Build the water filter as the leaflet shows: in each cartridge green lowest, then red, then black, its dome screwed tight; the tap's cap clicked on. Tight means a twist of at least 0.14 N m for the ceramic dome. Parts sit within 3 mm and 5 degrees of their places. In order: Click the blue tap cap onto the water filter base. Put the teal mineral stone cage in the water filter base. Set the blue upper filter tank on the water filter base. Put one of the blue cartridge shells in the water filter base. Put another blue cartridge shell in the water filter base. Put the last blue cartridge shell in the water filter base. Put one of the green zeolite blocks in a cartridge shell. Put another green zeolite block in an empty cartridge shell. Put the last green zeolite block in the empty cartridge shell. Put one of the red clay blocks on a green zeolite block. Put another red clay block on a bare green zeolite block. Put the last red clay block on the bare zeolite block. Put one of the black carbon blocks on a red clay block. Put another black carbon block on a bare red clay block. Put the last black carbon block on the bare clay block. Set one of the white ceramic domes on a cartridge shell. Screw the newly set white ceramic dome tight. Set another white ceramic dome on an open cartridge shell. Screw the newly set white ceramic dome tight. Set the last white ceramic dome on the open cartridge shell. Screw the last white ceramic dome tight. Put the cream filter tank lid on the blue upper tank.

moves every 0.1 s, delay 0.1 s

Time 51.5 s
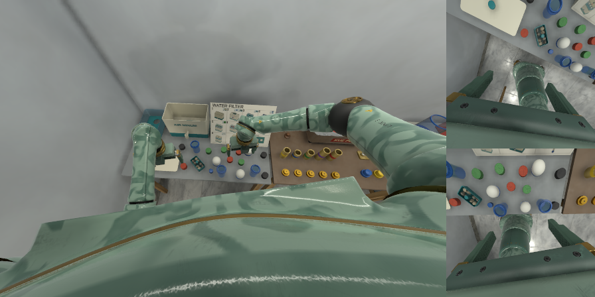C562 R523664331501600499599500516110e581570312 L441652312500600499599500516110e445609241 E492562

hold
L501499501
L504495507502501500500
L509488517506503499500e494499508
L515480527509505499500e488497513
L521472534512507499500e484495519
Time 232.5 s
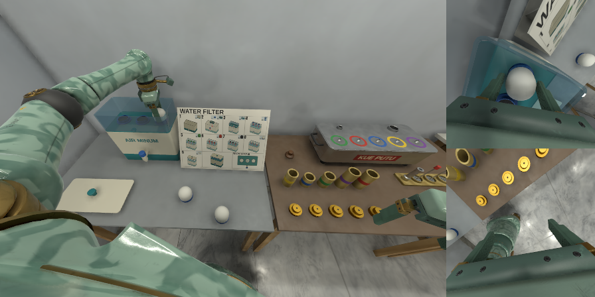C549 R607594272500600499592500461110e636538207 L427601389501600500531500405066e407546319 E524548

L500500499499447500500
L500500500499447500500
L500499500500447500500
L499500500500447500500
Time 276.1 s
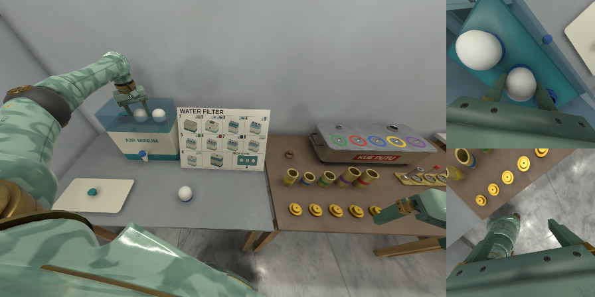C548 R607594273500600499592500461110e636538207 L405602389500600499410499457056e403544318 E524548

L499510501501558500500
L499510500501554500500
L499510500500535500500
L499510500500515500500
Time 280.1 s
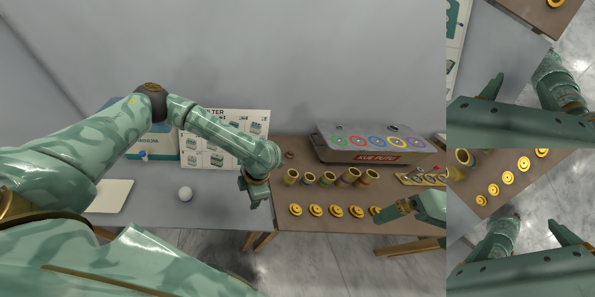C549 R607594272500600499592500461110e636538207 L526623303500600500528500404069e461548329 E524548

L527527480500488499500
L514524490500492499500
L505515497
hold
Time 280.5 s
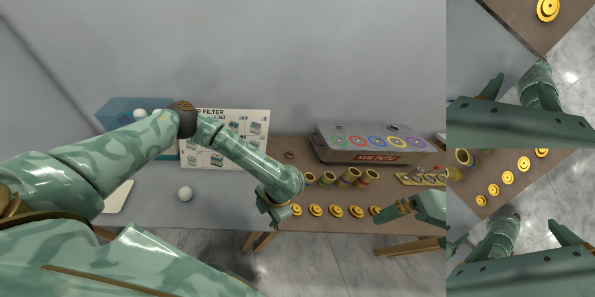C549 R607594272500600499592500461110e636538207 L538634295499600500546500411069e475556323 E524548

hold
hold
B500503504
B502513515
L499500500 B503527532
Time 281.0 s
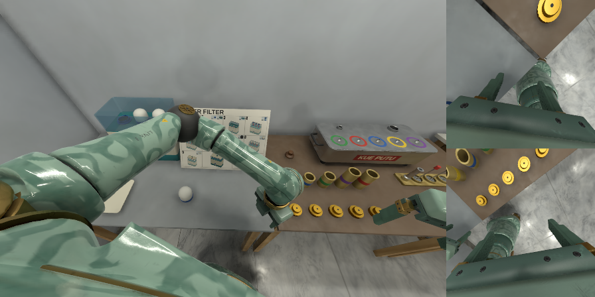C549 R607594272500600499592500461110e636538207 L538636295500600500546500411069e475557323 E524548

B504541548
B504551560
B504558568
B504560571
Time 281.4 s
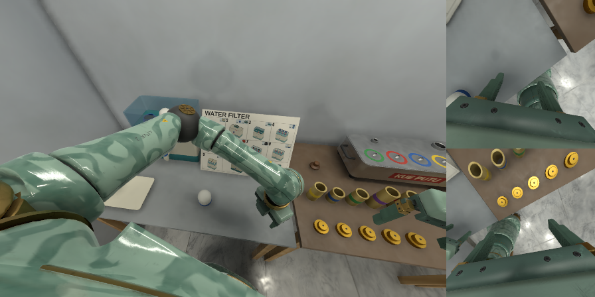C549 R607594272500600499592500461110e636538207 L538636294500600500547500411069e475557322 E524548

B504559570
B504554564
B503544553
B503532538
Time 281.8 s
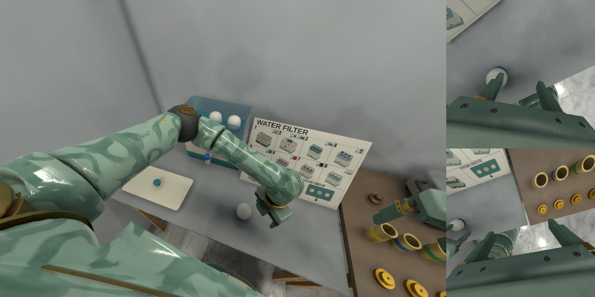C549 R607594272500600499592500461110e637538206 L538636294500600500546500411069e476557322 E524548

B502518521
hold
hold
hold
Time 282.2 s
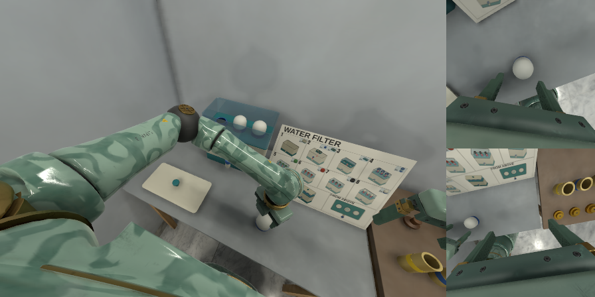C549 R607594272500600499592499461110e637538206 L538636294500600500546500411069e476557322 E524548

hold
hold
hold
hold
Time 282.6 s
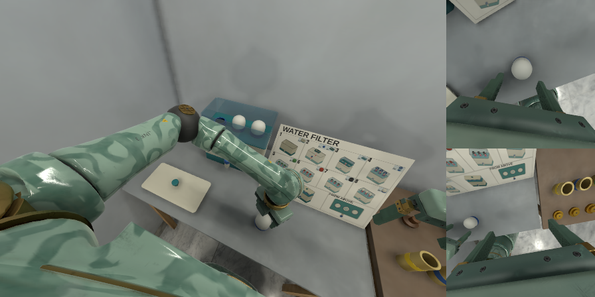C549 R607594272500600499592500461110e637538206 L538636294500600500546500411069e476557322 E524548

L502507499
L503516499
L503522499
L502524500
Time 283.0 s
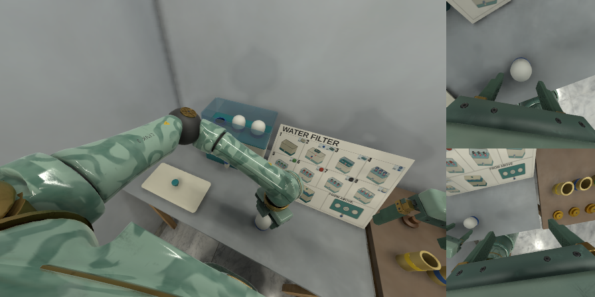C549 R607594272500600499592500461110e637538207 L539639294500600500546500411069e477559321 E524548

L501524500
L500524500
L500520500
L499515500
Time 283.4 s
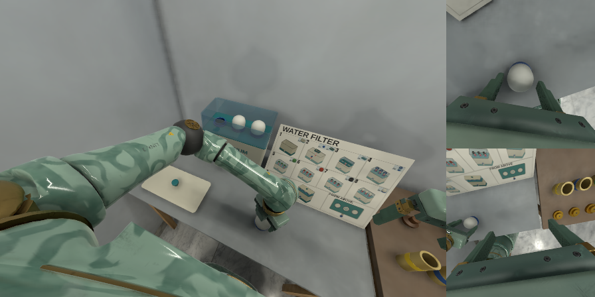C549 R607594272500600499592500461110e636538207 L540649294500600500546500411069e477566318 E524548

L499508499
hold
L500500500
hold
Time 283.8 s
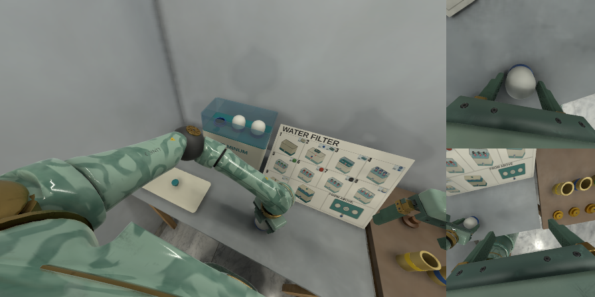C549 R607594272500600499592500461110e636538207 L539653294500600500546500411069e477569317 E524548

L500500500500500500460
L500499500500500500460
L500499500500500500460
L500499500500500500490
L499497499500499500490
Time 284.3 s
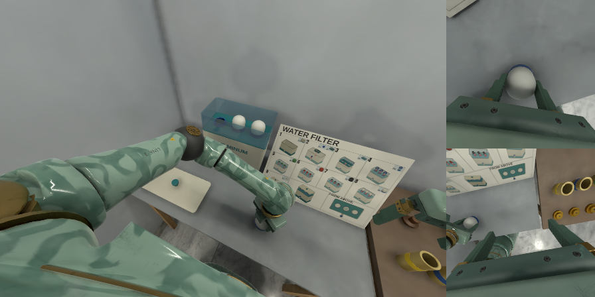C549 R607594272500600499592500461110e636538207 L539653294500600500546500411055e477569317 E524548

L499485499500497500490
L499470501500494500500
L497454508500488500500
L493446514500483500500
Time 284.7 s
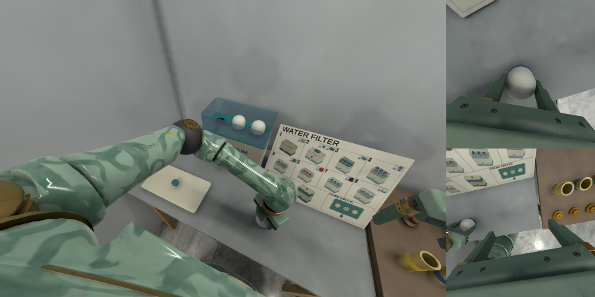C549 R607594272500600499592500461110e636538207 L539645295500600500552500415055e477565319 E524548

L489443523500478501500
L486444530499476501500
L484447536499474500500
L482449539500472500500
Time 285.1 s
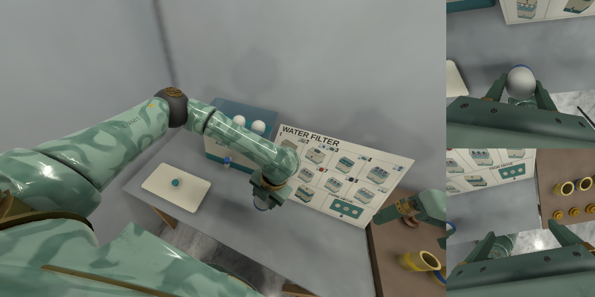C549 R607594272500600499592500461110e636538207 L534622305500600500576500435055e470548326 E524548

L481450541500471501500
L481451541500470501500
L481452542500469501500
L481453543500469500500
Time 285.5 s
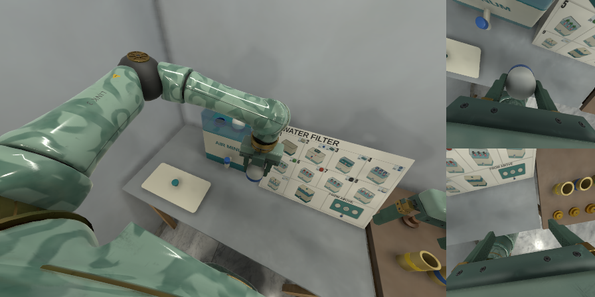C549 R607594272500600499592500461110e636538207 L527602322500600500596500472055e458532330 E524548

L481452543500469500500
L481453542500469500500
L481455544500469500500
L479459546500470500500
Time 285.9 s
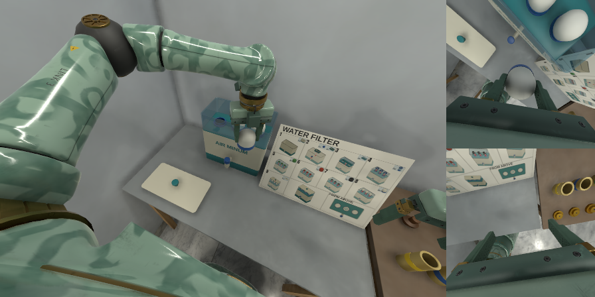C549 R607594272500600499592500461110e636538207 L518582339500600500599500517055e448518329 E524548

L478467550500470500500
L476476554500470501500
L475489557500471501500
L475503558501473500500
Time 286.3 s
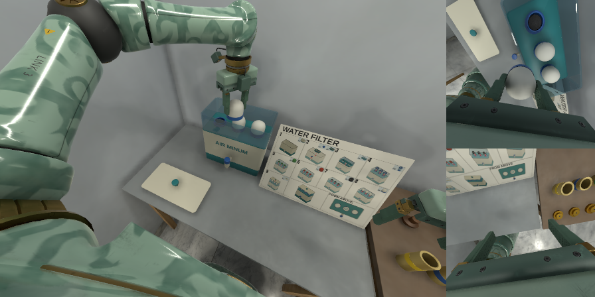C549 R607594272500600499592500461110e637538207 L509570361500600499582501557055e445511327 E524548

L475519556501474500500
L477530551501475500500
L482541540501477501500
L488547527501480501500
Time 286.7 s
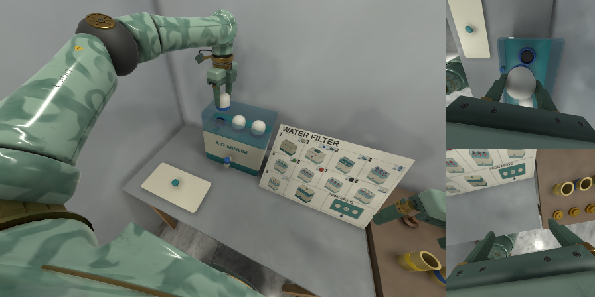C549 R607594272500600499592500461110e637538207 L498578383501600499555501583055e449518328 E524548

L495543513501486500500
L498534505501492500500
L500519500501497500500
hold
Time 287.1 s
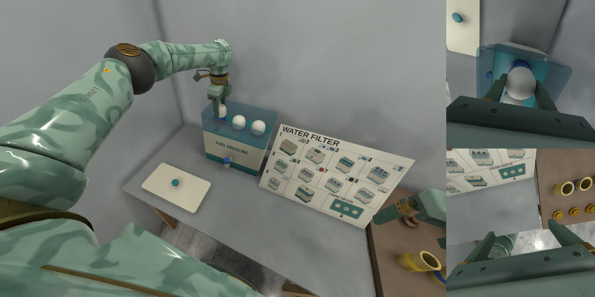C549 R607594272500600499592500461110e637538207 L496594388500600500539500592055e453528330 E524548

L500501499500500500500
L500500499
hold
hold
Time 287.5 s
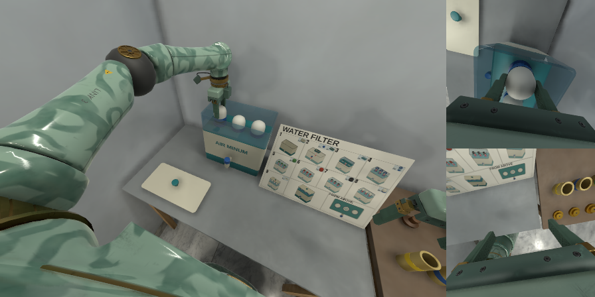C549 R607594272500600499592500461110e636538207 L496595388500600500539500592055e453529330 E524548

hold
hold
L500499499
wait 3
L498504499
L498508499
L498510499
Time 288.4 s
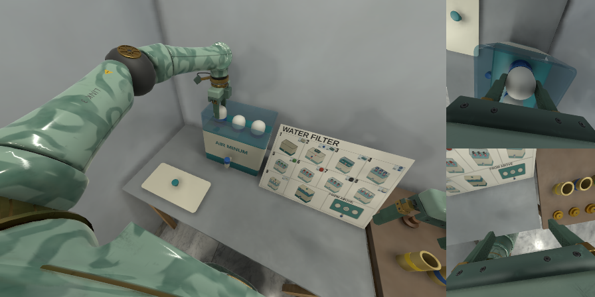C549 R607594272500600499592500461110e636538207 L496596388500600500539500592055e453529330 E524548

L499509500501501500500
L500508500501508500500
L500507499500517500500
L500507499500533500500
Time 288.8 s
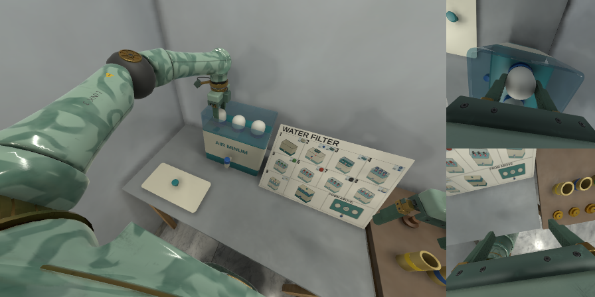C549 R607594272500600499592500461110e636538207 L495599388500600501543499590055e452531331 E524548

L499507500500548500500
L499507500500555499500e496507501
L499507500500556499500e497507501
L499507500501557500500e496508501
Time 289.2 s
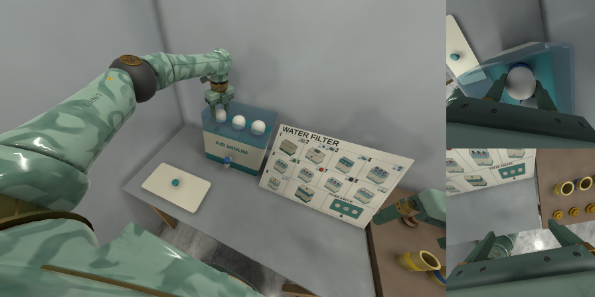C549 R607594273500600499592500461110e636538207 L495599388500600500586500551055e452533331 E524548

L499507500501557500500e495508500
L499507500500556499500
L499507500500557500500
L499507500500557500500
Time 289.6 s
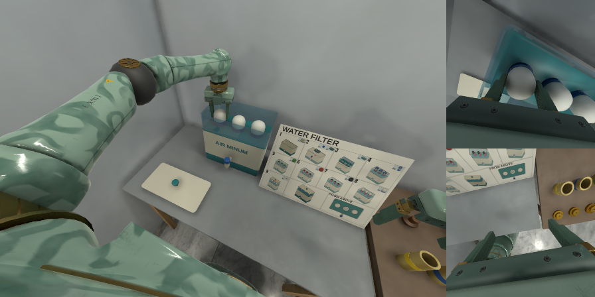C549 R607594273500600499592500461110e636538207 L496599388500600500596500473055e451536331 E524548

L499507500500557500500
L499507500501556500500
L499507500501556500500e497507500
L499507500500556500500e499506499
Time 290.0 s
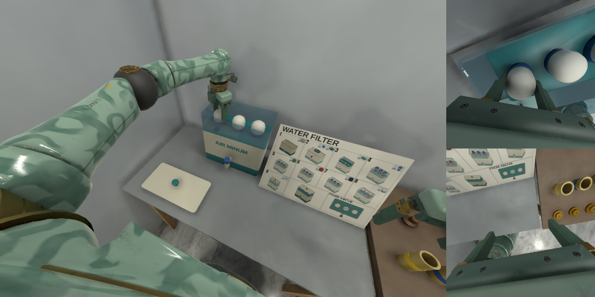C549 R607594273500600499592500461110e636538207 L495599388500600500547500412055e451539331 E524548

L499507500500557500500e501507500
L499507500501557500500
L499507500501557500500
L499507500501557500500
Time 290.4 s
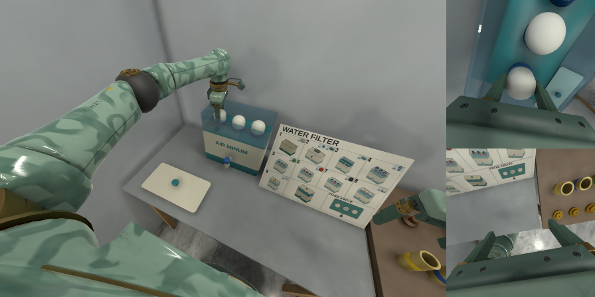C549 R607594273500600499592500461110e636538207 L495599388500600499469499405055e451540331 E524548

L499507500501556500500
L499507500501556500500
L499507500501557500500e497506499
L499507500501557499500e497505500
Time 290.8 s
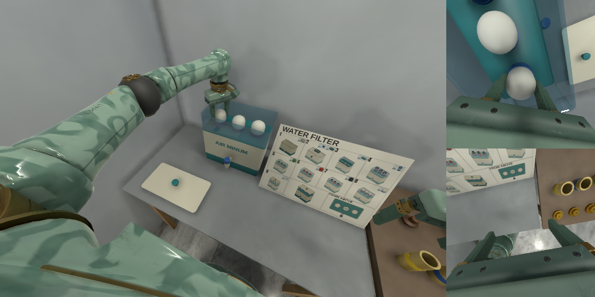C549 R607594273500600499592500461110e636538207 L495600388499600499410499456055e452543331 E524548

L499507500501557499500e497507500
L499507500501557499500e497508500
L499507500501557500500
L499507500500557500500
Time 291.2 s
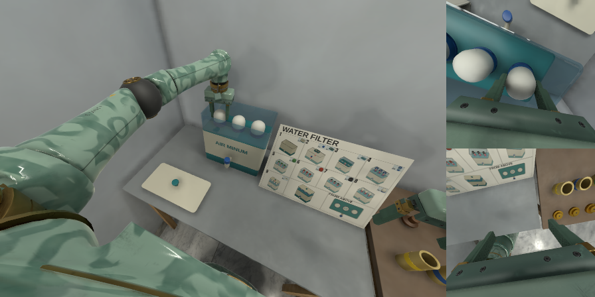C549 R607594273500600499592500461110e636538207 L496600388499600500403499525055e452545331 E524548

L499507500500553500500
L499507500500534500500
L499506500500514500500
hold
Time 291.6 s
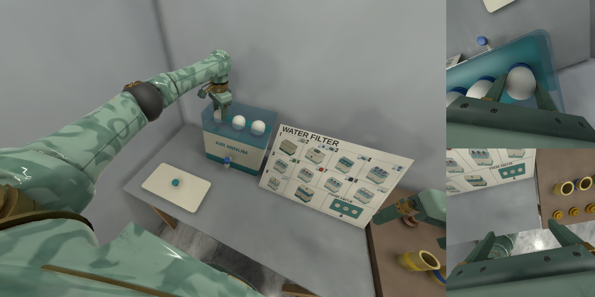C549 R607594273500600499592500461110e636538207 L496600388499600500450500586055e452547330 E524548

hold
L499504500500500500511
L499501500
hold
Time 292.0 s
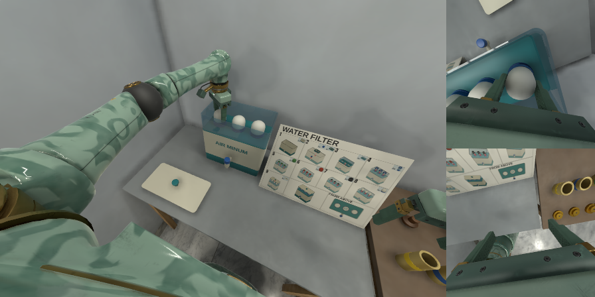C549 R607594273500600499592500461110e636538207 L495600388499600500452500588067e452547330 E524548

L499497500500496499500
L499498499500478500500
L500499500500459500500
L500500500500449500500e498494501
